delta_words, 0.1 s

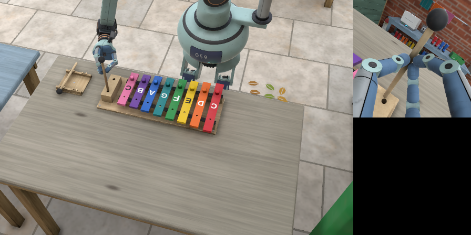R -286 1072 1035, 7 0 -100, -100 0 -7, 4, tips 0 -12 146, 7 6 145, -6 6 145. Base. Camera 1235, 0 80 60, 100 0 0

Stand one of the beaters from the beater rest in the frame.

R left 2 down 1 away 2 tipaway 0 close 4t500505498i498497499m503496498 B500500500
